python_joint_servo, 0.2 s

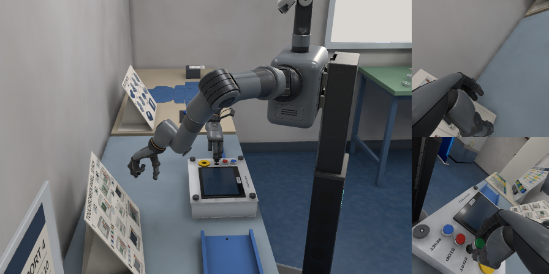R joints 38 47 -65 123 78 -60 -45, 355 15 119, 2 4 -100, -42 91 3, 20, tips 16 29 123, 25 66 125, 6 65 124, -14 43 56. L joints 80 91 -124 119 16 -28 97, 522 331 152, -1 0 -100, -100 0 1, 57, tips 16 -10 124, 27 -83 125, 6 -83 125, -13 -40 66. Torso joints 762. Base. Camera -180 1557 928, 32 -85 -41, -93 -36 1
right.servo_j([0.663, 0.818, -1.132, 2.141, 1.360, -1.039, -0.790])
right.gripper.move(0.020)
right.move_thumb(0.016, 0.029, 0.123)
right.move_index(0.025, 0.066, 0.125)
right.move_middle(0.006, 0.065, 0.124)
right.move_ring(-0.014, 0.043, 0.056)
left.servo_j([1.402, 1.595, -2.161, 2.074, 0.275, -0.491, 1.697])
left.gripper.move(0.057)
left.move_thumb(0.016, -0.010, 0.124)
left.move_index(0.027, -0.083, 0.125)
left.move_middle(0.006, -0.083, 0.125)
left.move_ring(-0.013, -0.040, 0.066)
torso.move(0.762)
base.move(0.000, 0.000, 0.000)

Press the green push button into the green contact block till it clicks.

right.servo_j([0.661, 0.810, -1.134, 2.125, 1.369, -1.037, -0.800])
right.gripper.move(0.005)
right.move_thumb(0.018, 0.041, 0.119)
right.move_index(0.024, 0.058, 0.122)
right.move_middle(0.006, 0.059, 0.122)
right.move_ring(-0.013, 0.043, 0.056)
left.servo_j([1.401, 1.594, -2.160, 2.073, 0.274, -0.491, 1.698])
left.move_index(0.026, -0.084, 0.125)
left.move_middle(0.006, -0.084, 0.125)
